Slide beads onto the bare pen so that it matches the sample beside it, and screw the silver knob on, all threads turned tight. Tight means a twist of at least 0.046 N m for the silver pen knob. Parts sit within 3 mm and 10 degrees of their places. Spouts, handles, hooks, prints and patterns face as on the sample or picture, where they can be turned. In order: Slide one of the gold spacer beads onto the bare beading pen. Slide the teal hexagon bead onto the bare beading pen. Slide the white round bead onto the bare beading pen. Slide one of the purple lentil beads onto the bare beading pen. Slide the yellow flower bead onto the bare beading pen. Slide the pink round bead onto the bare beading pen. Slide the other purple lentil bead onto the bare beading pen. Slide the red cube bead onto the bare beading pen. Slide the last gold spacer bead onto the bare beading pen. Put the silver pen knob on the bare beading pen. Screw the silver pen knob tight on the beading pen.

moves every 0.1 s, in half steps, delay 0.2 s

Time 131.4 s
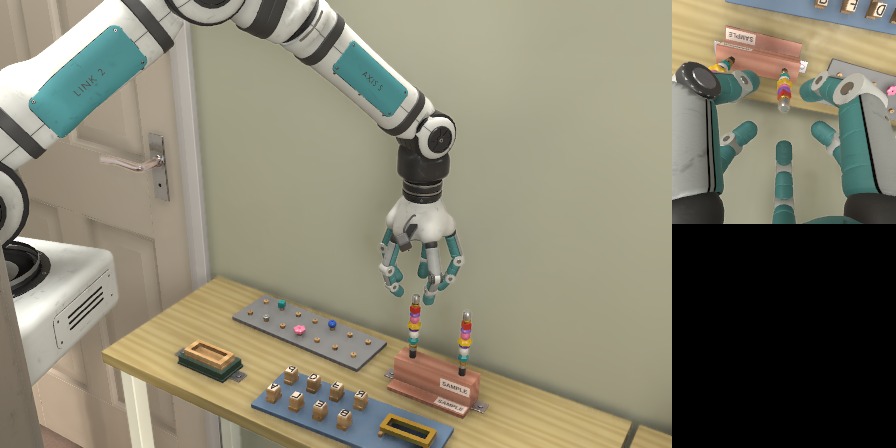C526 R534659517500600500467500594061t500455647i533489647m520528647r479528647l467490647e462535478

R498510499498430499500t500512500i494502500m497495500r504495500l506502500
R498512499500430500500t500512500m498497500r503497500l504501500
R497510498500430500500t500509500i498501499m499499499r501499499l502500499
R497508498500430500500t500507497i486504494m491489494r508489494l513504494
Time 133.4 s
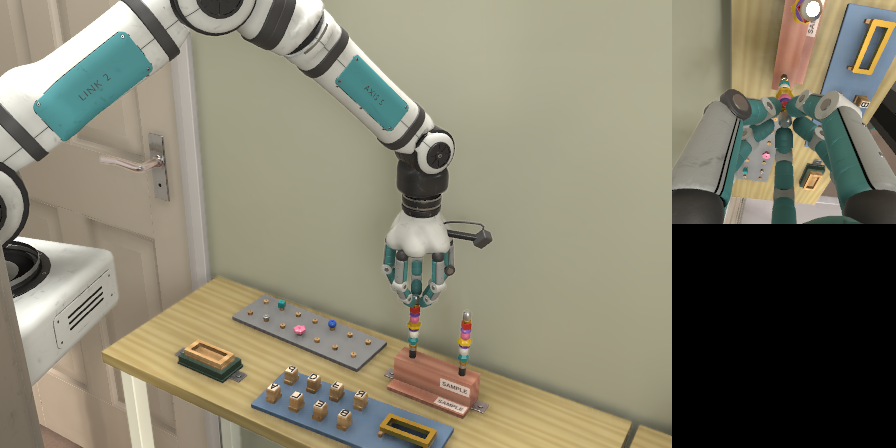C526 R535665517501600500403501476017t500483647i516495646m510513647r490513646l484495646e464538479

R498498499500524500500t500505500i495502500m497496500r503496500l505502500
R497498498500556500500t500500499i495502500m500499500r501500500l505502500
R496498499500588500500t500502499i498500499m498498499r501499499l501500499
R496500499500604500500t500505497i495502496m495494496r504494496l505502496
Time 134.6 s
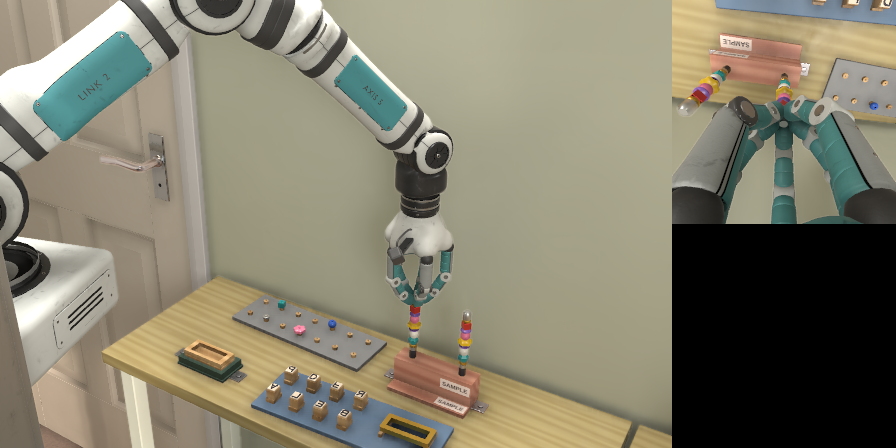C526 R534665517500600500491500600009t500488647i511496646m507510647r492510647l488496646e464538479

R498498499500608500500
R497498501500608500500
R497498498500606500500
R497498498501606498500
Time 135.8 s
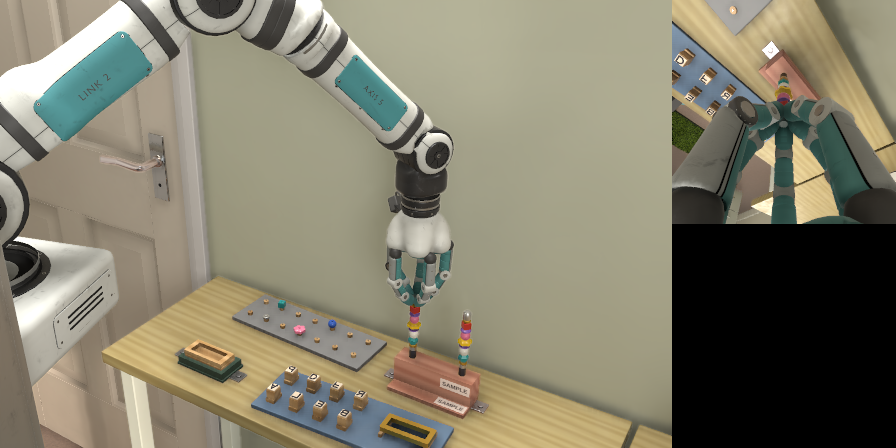C526 R534665517500600500574499433009t500488647i511496646m507510647r492510647l488496646e464538480

R497498498501606498500
R497498498501608498500
R498498499500608500500
R498498499500606500500
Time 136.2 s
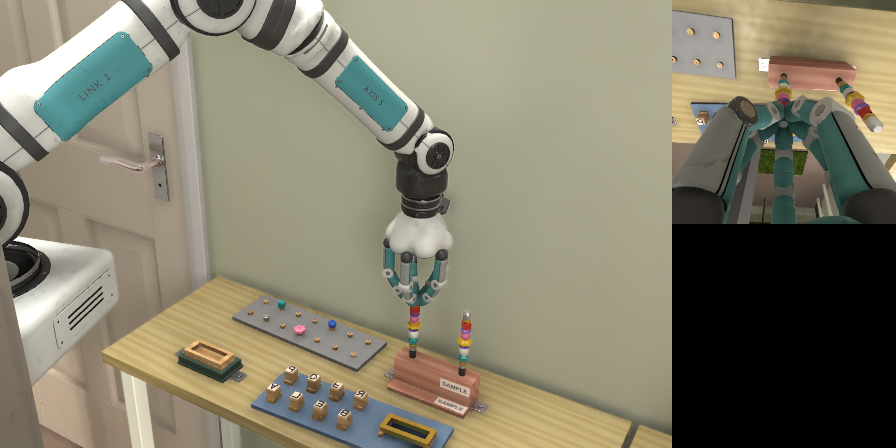C526 R534665517500600500504500400009t500488647i511496646m507510647r492510647l488496646e464538479

R498498499500606500500
R497498498500586500500
R497498498500546500500
hold
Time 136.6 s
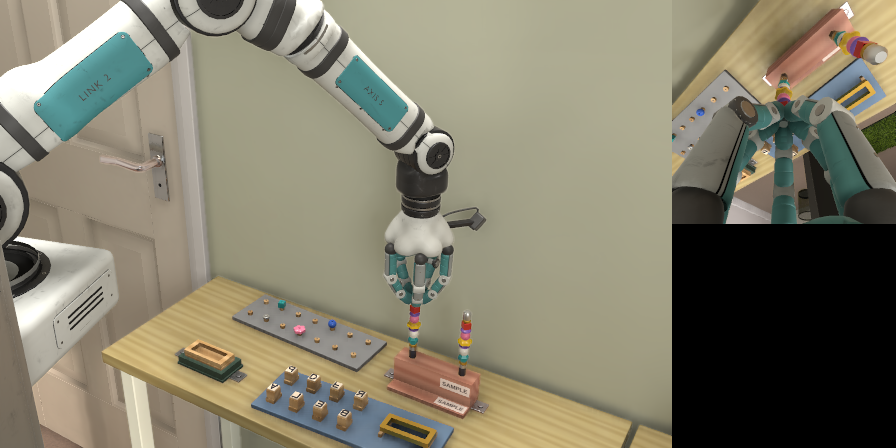C526 R534665517500600500432500427009t500488647i511496646m507510647r492510647l488496646e464538479

hold
R498498499500500500500t500504498i496502498m495495497r503495497l506501497
R498498499500502500500t500502499i498501499m498498499r501498499l502501499
Rt500499500i501500500m501500500r500501500l499500500
R498498499501496498500
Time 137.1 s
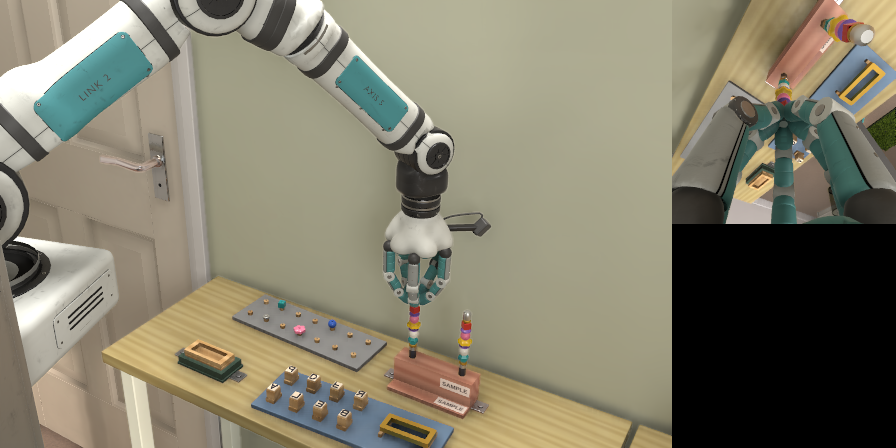C526 R534665517500600500424500436009t500488647i511496646m507510647r492510647l488496646e464538479

R498498499501486498500t500499500m501501500r499501500l499500500
R497498498500472500500t500499500i501500500l499500500
R497498498500440500500t500497500i503499500m501502500r498502500l497499500
R498498499500410500500t500496500m502503500r498503500l497499500
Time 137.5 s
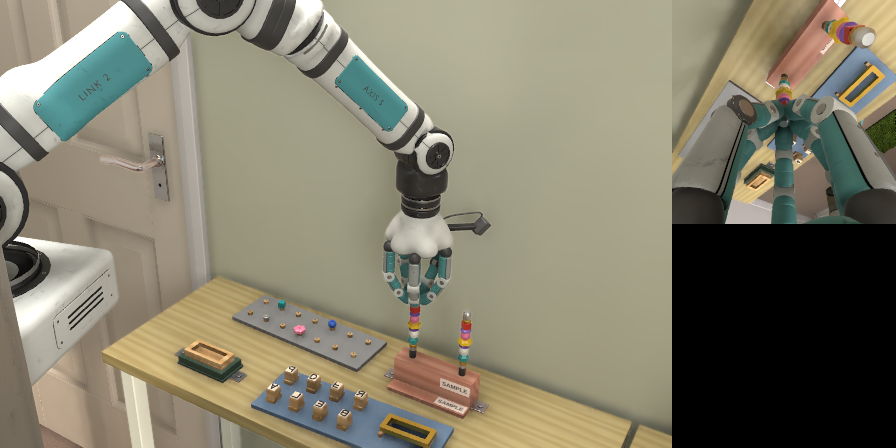C526 R534665517500600500426500433012t500487647i513496646m508511647r492512647l486496647e464538479

R498498499500396500500r499502500
R498498499500392500500m502502499
R498498499500392500500i501499500m501501499
R497498498500394500500
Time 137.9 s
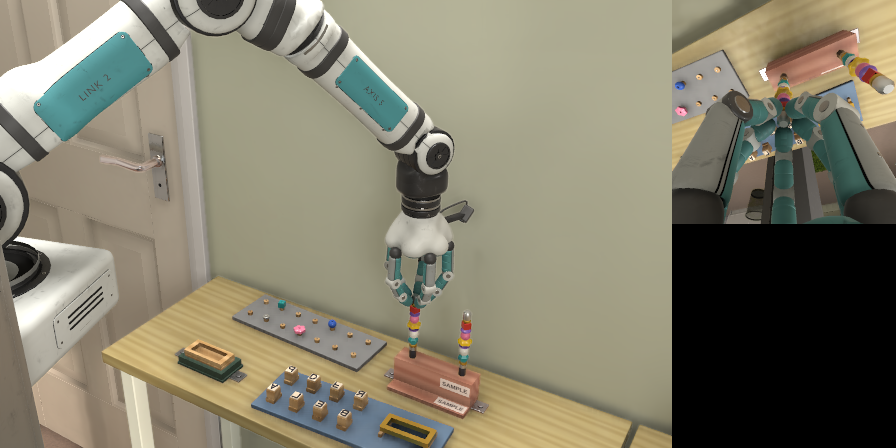C526 R534665517500600500476500403018t500483647i515495646m510513647r490514647l484495647e464538479

R497498498500394500500
R498496499500392500500
R498496499500392500500
R498498499500392500500
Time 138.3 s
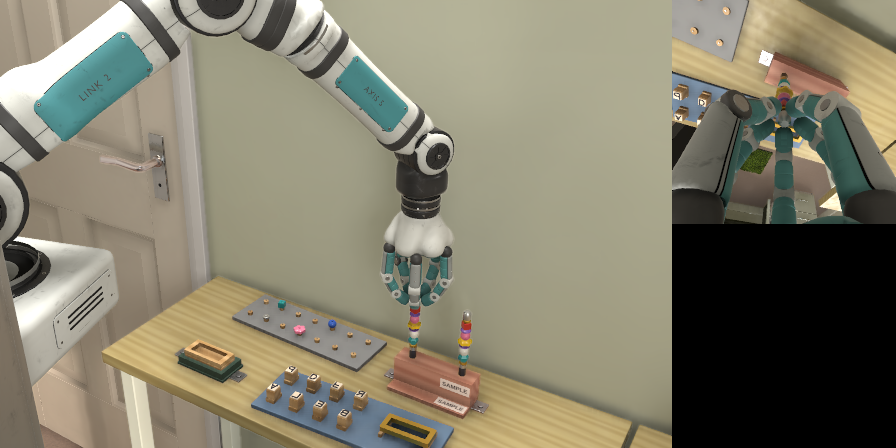C526 R534665517500600500553500415019t500482647i516495646m511514646r490514647l483495647e464538479

R497498498500392500500
R497498498500394500500
R498498499500394500500
R498498499500392500500
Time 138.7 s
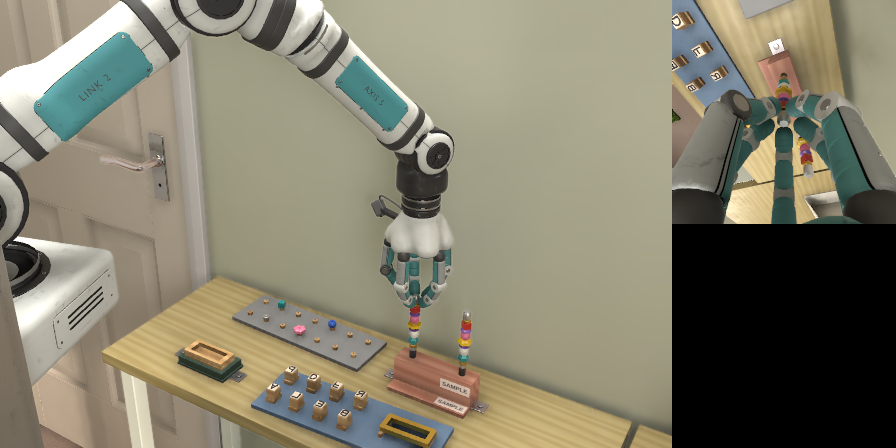C526 R534665517500600500598500480019t500482647i516494646m511514646r490514647l483495647e464538479

R498498499500392500500
R498498499500392500500
R497498498500392500500
R497496498500394500500
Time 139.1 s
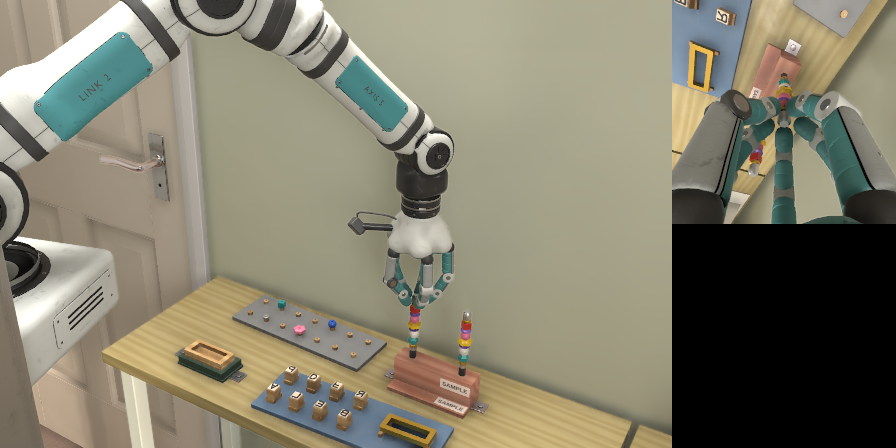C526 R534665517500600500582500557019t500482647i516494646m511514646r490514647l483495647e464538479

R498496499500394500500
R498498499500392500500
R496498499500392500500
R496498499501392498500
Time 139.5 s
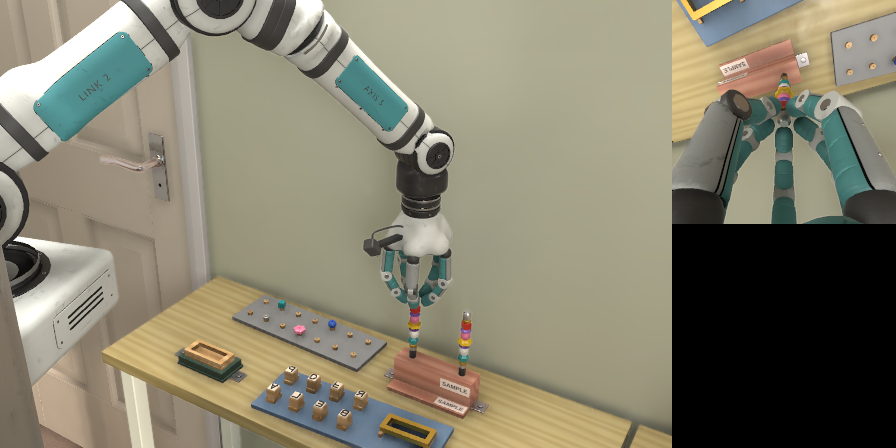C526 R534665517500600500517500599019t500482647i516494646m511514646r490514647l483495647e464538479

R498498499501392498500
R498498499500394500500
R498496499498394499500
R498496499498392499500
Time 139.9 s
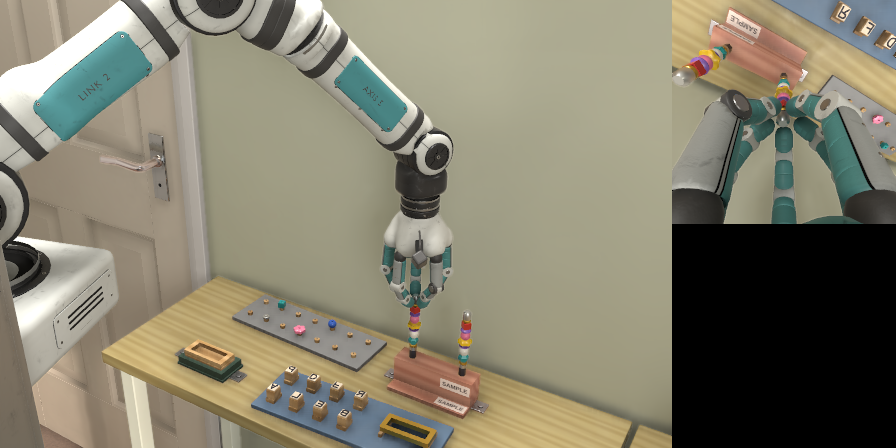C526 R534665517500600500440500580019t500482647i516494646m511514646r490514647l483495647e464538479

R497498498500392500500
R497498498500392500500
R498498499500414500500
R498498499500456500500
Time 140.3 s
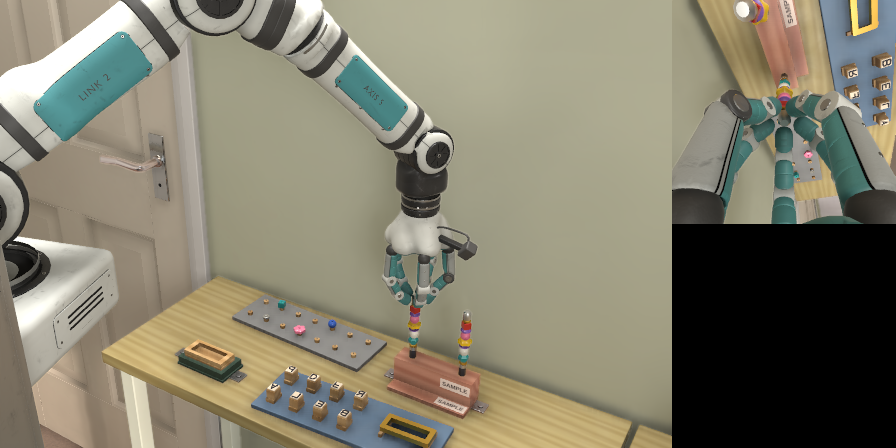C526 R534665517500600500401500513019t500482647i516494646m511514646r490514647l483495647e464538479

hold
R497498498501498498500
hold
R498496499
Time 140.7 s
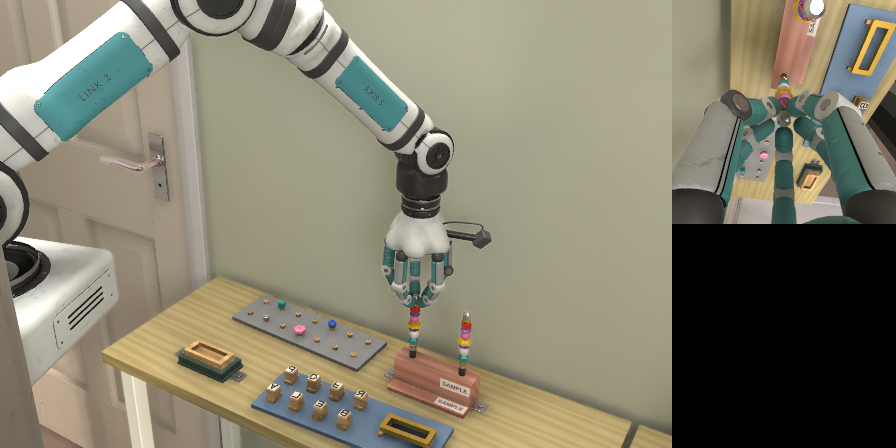C526 R534665517500600500404500473019t500482647i516494646m511514646r490514647l483495647e464538480

hold
hold
hold
R498496499
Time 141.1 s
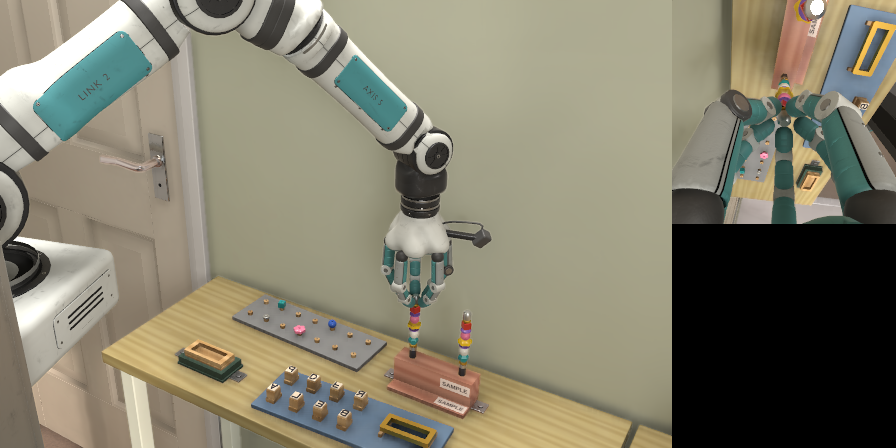C526 R534665517501600500404501473019t500482647i516494646m511514646r490514647l483495647e464538479

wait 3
R498496499500504500500t500504500i498501500m498498500r502497500l503501500
R498496499500510500500t500506500i496502500m497496500r503496500l505501500
R498498499500516500500r503495500l505501500
R498498499500526500500t500506500i495502500m497496500r504495500l506502500
R498498499500556500500t500501500i495501500m499499500r501499500l506502500
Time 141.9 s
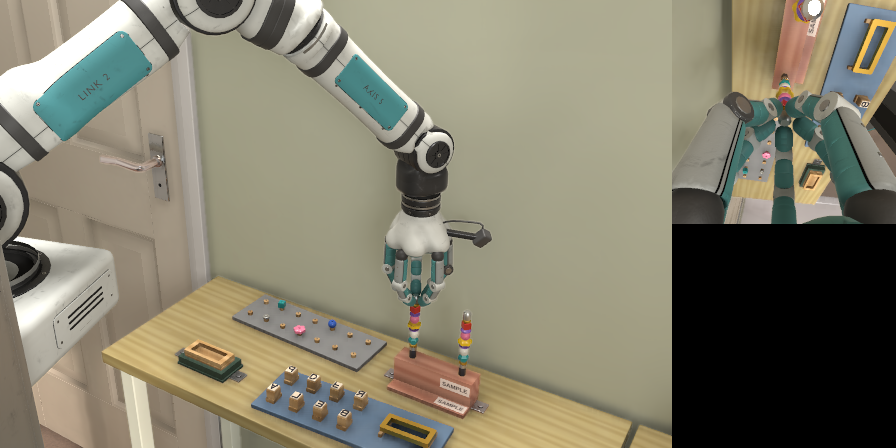C526 R535665517500600500403500476015t500485647i515495647m509513647r491512647l485495647e464538479

R498498499500588500500t500501499i499500500r501499499l506502499
R497500498500604500500t500505497i495501497m496496497r504494496l505501497
R497500498500606500500t500508496i492503495m494492495r506490494l508502494
R497498498500606500500
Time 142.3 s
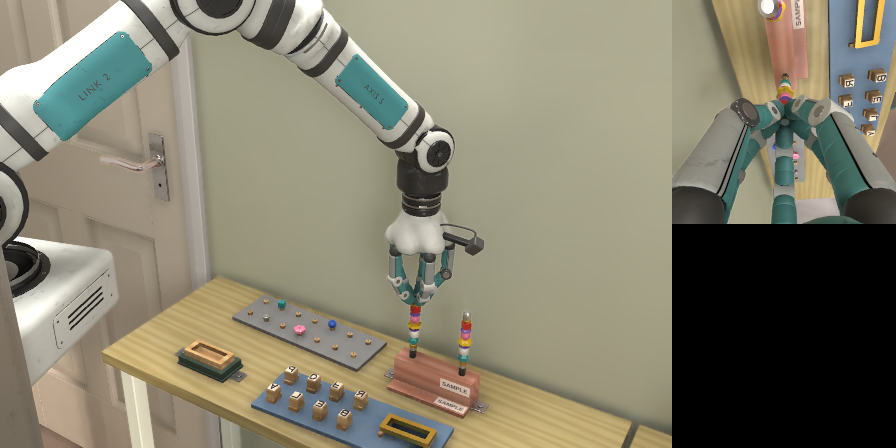C526 R535664517500600500401500517011t500487648i513496648m509511648r492511648l489496648e464538479

R497498498500608500500r505492495
R498498499501608498500t500506497m495494496
R498498499501606498500
R497498498502606501500
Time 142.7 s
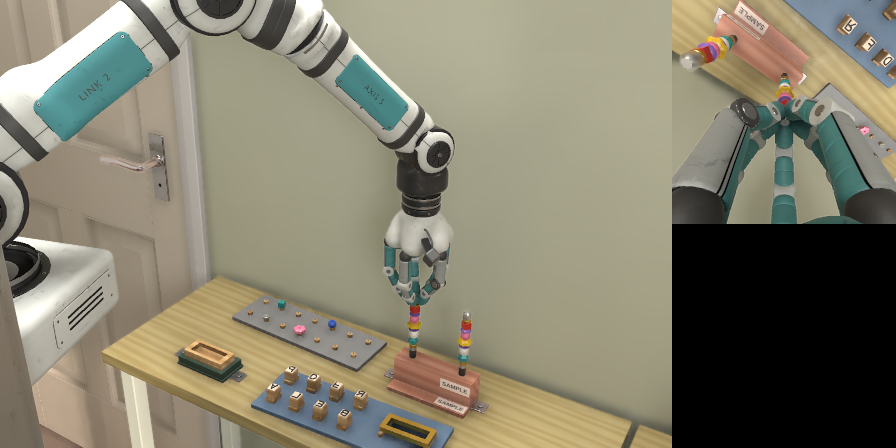C526 R534665517500600499443500582009t500489647i512496647m508510647r493510647l489496647e464538479

R497498498502608501500
R498498499500608500500
R498498499500606500500
R498498499500606500500
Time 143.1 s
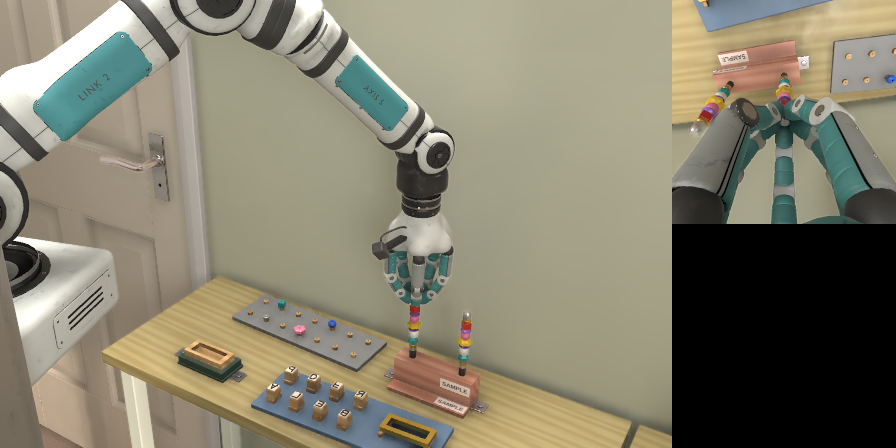C526 R534665517500600500520500598009t500488647i512496647m508511647r493510647l489496647e464538479

R498498499500608500500
R498498499500608500500
R498498499500606500500
R497498498500606500500
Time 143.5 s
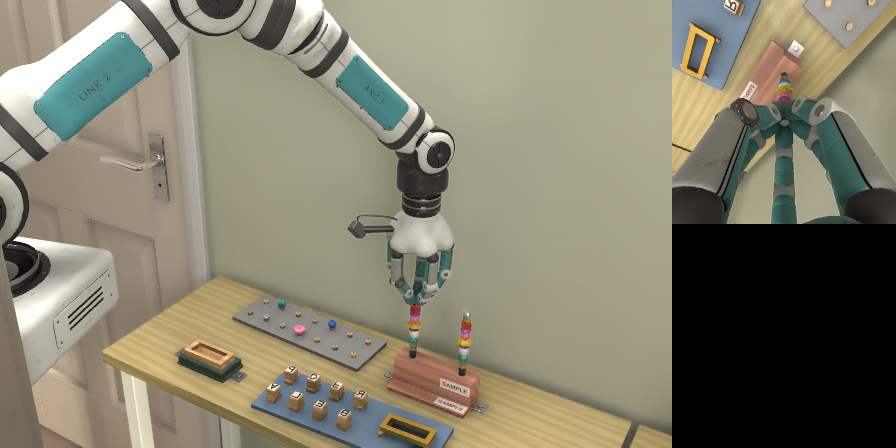C526 R534665517500600500584500554009t500488647i512496647m508511647r493510647l489496647e464538479

R497498498501608498500
R498498499501608498500
R498498499500606500500
R498498499500606500500
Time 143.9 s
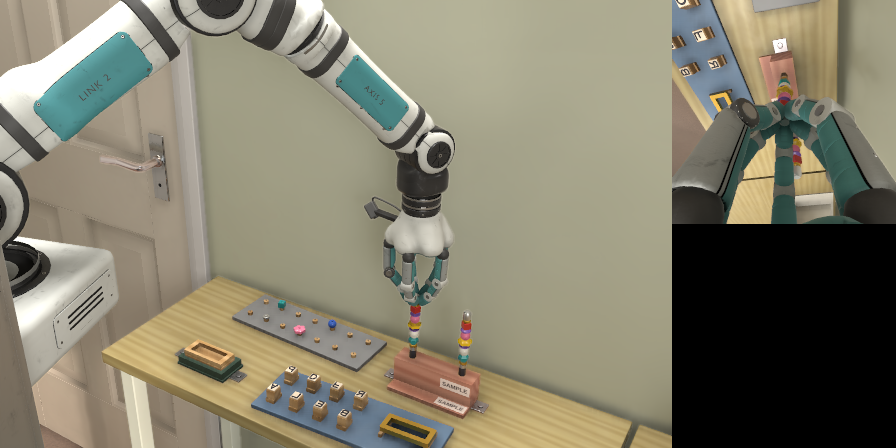C526 R534665517500600500597500477009t500488647i512496647m508511647r493510647l489496647e464538479

R498498499500606500500
R497498498500608500500
R497498498500608500500
R498498499500606500500i492503495m495493496l507503496
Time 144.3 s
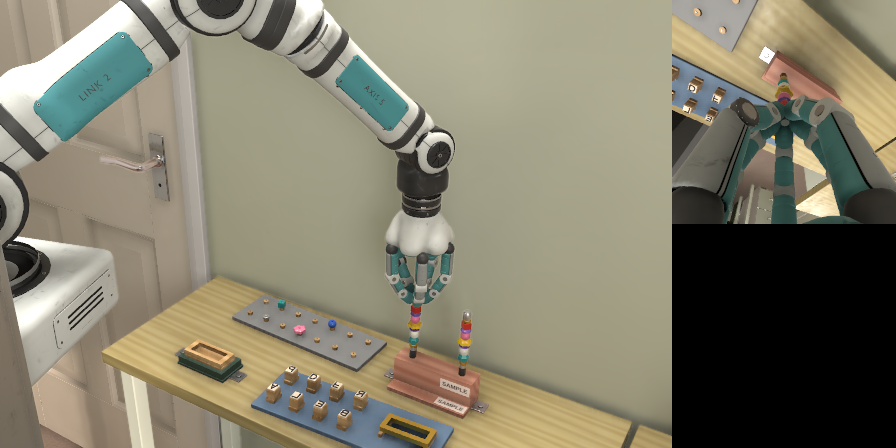C526 R534665517500600500552500414009t500488647i512496647m508511647r493510647l489496647e464538479

R498498499500606500500
R498498499500608500500
R497498498500608500500
R497498498500586500500
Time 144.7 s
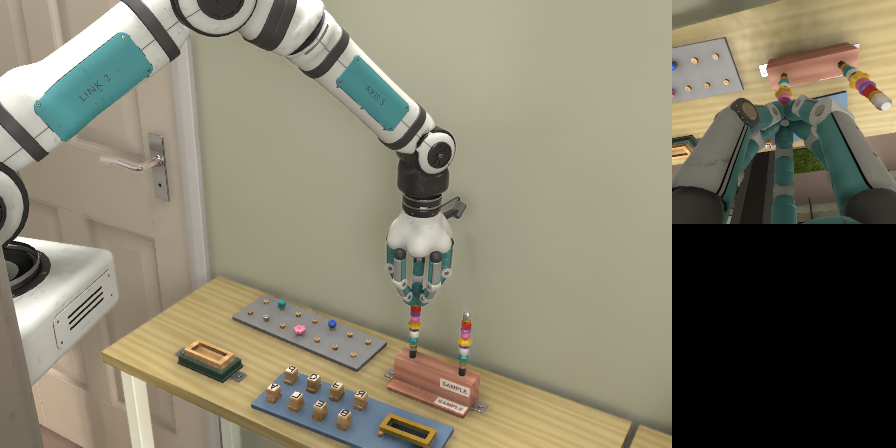C526 R535665517499600500475500403009t500488647i512496647m508510647r493510647l489497647e464539479

R498498499498544499500
hold
R498498499500502500500
hold
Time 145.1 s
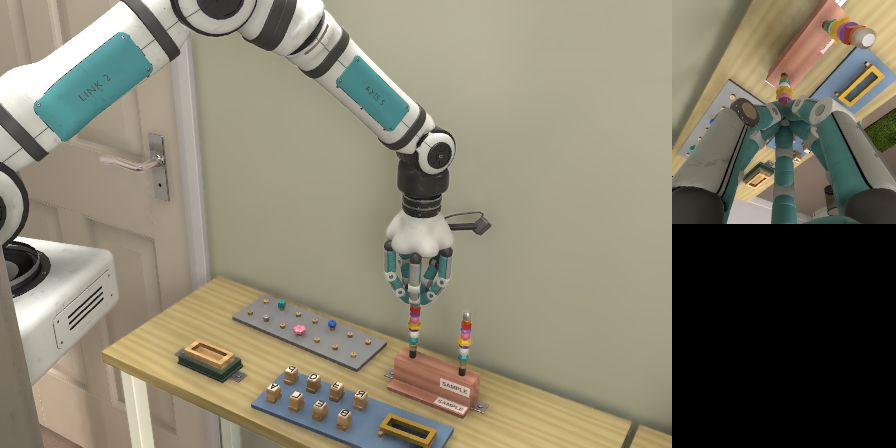C526 R535665517500600500425499434009t500489647i512496647m508510647r493510647l489497647e464538479

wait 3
R497500498
hold
hold
R498498499500502500500t500505497i494503496m496494496r504494496l505502497
Rt500502499i498501499m498498499r501498499l502501499
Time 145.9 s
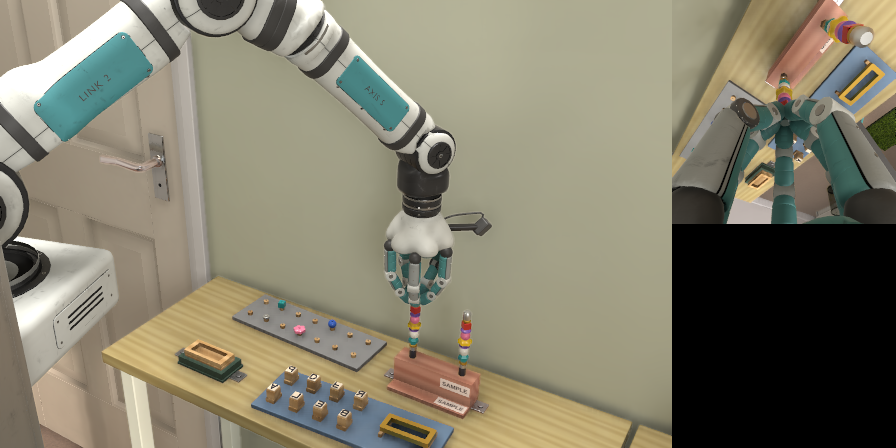C526 R534665517499600500424499435009t500489647i512496647m508510647r493510647l489497647e464539479

Rt500499500i501500500m500501500r500501500l499500500
R498498499501496498500
R498498499501486498500t500499500i501500500m501501500r500501500
R498498499500472500500t500499500r499501500l499500500
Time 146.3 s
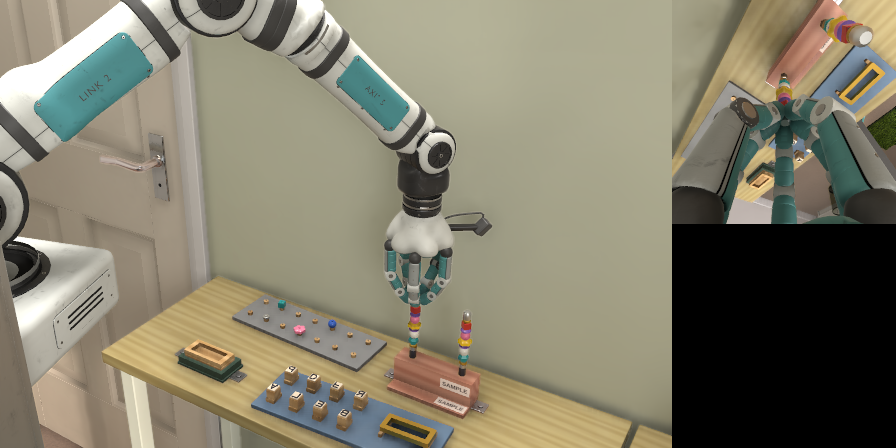C526 R535665517499600500423499436010t500488647i513496647m508511647r492511648l488496647e464539479

R498498499500440500500t500497500i503499500m502502500r498502500l497499500
R497498498500410500500t500495499i504498499m503504499r497504499l496498499
R497498498500396500500m502503499r498503499
R497498498500394500500i502499500m501501500
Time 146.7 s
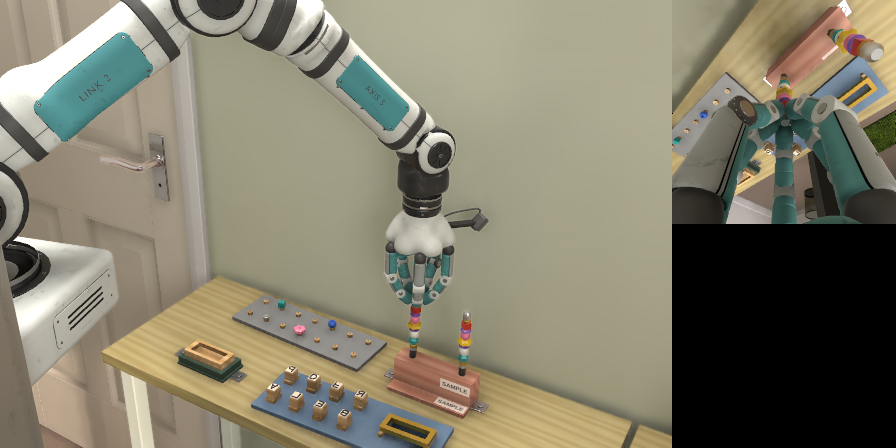C526 R535665517500600500435500424013t500487647i514496647m509512647r492512648l487496647e464539479

R497498498500394500500i500500501r499500500
R498498499500392500500m499499500
R498498499500392500500t500501500r500499500
R497498498502394501500
